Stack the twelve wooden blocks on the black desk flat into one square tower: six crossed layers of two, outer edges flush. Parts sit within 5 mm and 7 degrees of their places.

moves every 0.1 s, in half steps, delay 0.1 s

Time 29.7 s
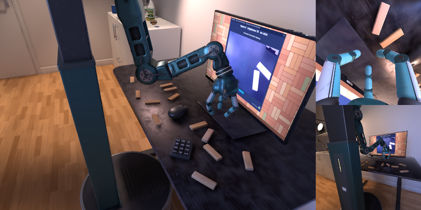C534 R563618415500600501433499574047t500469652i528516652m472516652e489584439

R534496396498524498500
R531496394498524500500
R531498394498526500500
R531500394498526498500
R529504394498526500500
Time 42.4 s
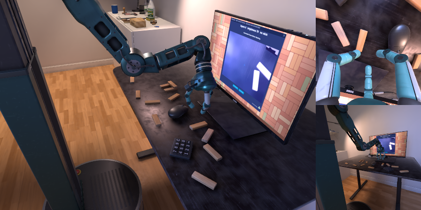C534 R544617421500600500483500599047t500469652i527516652m472516652e475571431

R526506404498526500500
R523512416498522498500
R516520437498518498500
R510518463500512500500
R505508486500506500500
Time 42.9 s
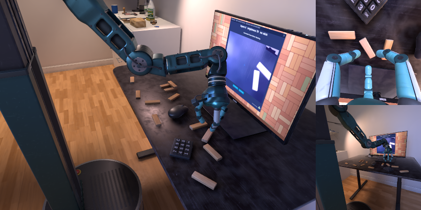C534 R549621399500600500504500600047t500469652i527516652m472516652e484566421

hold
hold
hold
hold
R500522500t500497500i503502500m498501500
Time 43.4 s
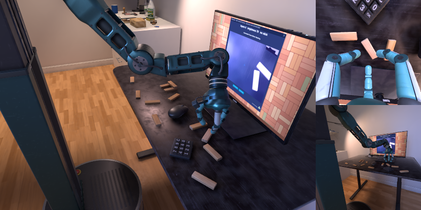C534 R550621399500600500505500600047t500469652i527516652m472516652e485565420

R500542498498498500500
R500546500
R502540500
R500532500
R500522500
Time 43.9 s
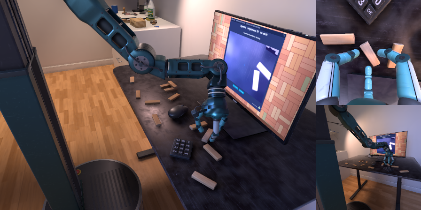C534 R550631398500600500504500600052t500466652i530517652m470517652e485564420

R500512500
hold
hold
Rt500505500i496498500m504498500
Rt500511500i491495500m509495500
Rt500512500i490494500m510494500
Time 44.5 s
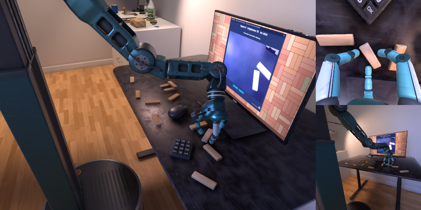C534 R550633398500600500504500600051t500467652i530517652m471517652e486564420

R498502500500500500500t500505500i491495500m505497500
Rt500504500i496498500m504498500
Rt500502499i498499499m502499499
Rt500506498i494496497m507496497
Rt500506497i492495496m508495496
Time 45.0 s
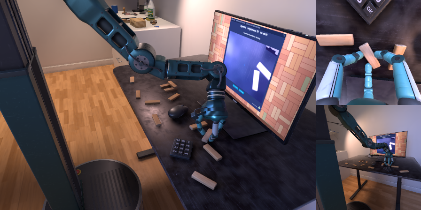C534 R550633398500600500504500600032t500477653i522513653m479512653e486564420

R498486500500498500500t500506498i491495497m507496497
R496458504500496500500m504498499
R490440525500490500500m504498499
R477440556500482500500
R467456580500476500500m504498498
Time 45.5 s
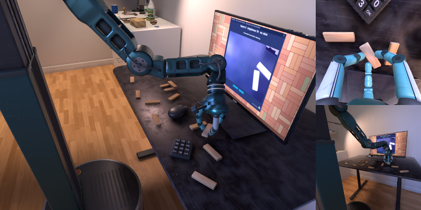C534 R549625401500600500500500600027t500481651i523513653m483510651e483566421

R464474592500472500500
R462488599500472502500
R460494599500472502500
R460498597500474502500
R460500597502474500500
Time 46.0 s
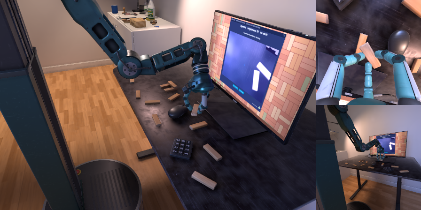C534 R539618425501600499476501597026t500481651i523513653m484509650e471574431

R460502599502474500500
R460502599500474502500
R462500597500474502500
R462500597502472500500
R460500597502472500500
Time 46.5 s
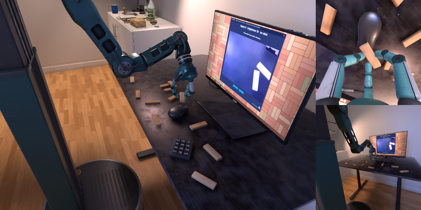C534 R529619452500600499453501588026t500481651i523513653m484509650e462577440

R460500597500474502500
R462500597500474502500
R462502597502474500500
R462506597502474500500
R462508595502474500500m504499499
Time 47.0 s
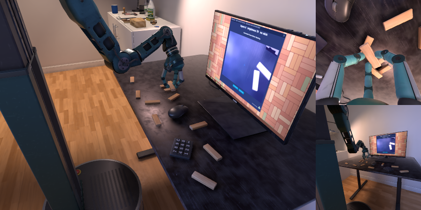C534 R518619479500600499432501573026t500481651i523513653m484509650e458576449

R467516580502478500500m504499499
R476524560500482502500m504499499
R486522535500488502500m504499498
R495510514502494500500t500502499m504499498
Rm504500498
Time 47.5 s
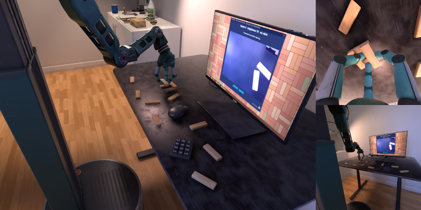C534 R510624498500600499419501559026t500481651i523513653m484509651e455574457

Rm504500499
Rm504500499
R500510500m504500499
R500524500m504500499
R500530500m504500499
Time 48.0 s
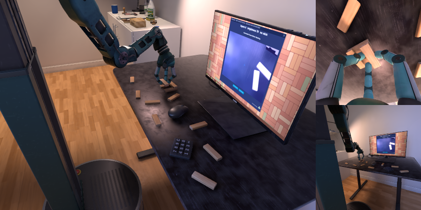C534 R510624498500600500419500558026t500481651i523513653m484509651e455574457

R500526498m504500498
R500516498i490495496m505500498
R500508500m504500498
Rm504500499
R500500500m504500499
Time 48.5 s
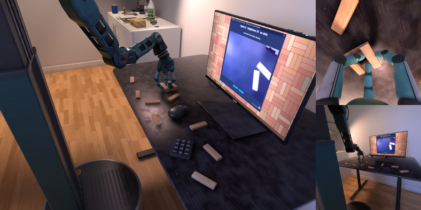C534 R510630498500600500419500558026t500481651i523513653m484509650e455574457

Rm504500499
Rt500501499i495497498m502500499
Rt500499500i499500500m500500499
Ri501500500m499500500
Rt500498500i501501500m498501500
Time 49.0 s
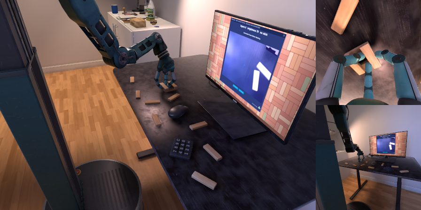C534 R510630498500600500419500558027t500481651i524514653m484510650e455574456

Rt500497500i501501499m498501500
Rt500497500i502501499m497502500
Rt500492501i505503500m493504501
Rt500492501i504502500m493504502
Rt500493501i501501500m494504502
